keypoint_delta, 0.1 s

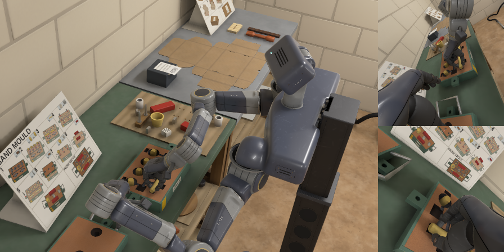R -44 1182 1160, 0 100 1, -92 0 40, 5, tips 15 33 124, 16 61 125, 6 45 63, -10 43 56, -22 42 51. L -127 1046 934, 2 98 17, -7 17 -98, 96, tips 15 12 123, 21 -106 124, 4 -106 125, -13 -107 122, -28 -104 102. Base. Camera 2109, 4 61 79, 100 -7 0

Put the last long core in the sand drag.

R499504500496499503505499499t501509497i501490497m500500500r500499500l500500500 L500500500 B500500500
